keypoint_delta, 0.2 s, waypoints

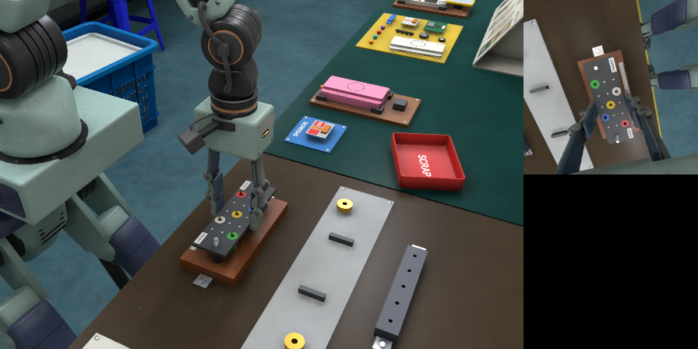R -36 551 645, 0 100 -1, -90 0 44, 55. Camera 613, 0 60 80, 100 0 0

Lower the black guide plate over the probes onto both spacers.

R500501500513500493486500507
